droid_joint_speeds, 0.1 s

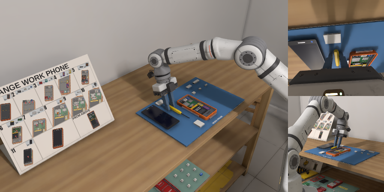R joints 0 51 62 6 87 16, 673 22 23, -34 11 -93, -30 -95 0, 22. Torso joints 347. Camera 306 948 775, 39 -72 -58, -88 -47 0

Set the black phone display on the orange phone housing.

[0.00, -0.01, -0.01, 0.00, 0.02, 0.00, 0.80, 0.001]
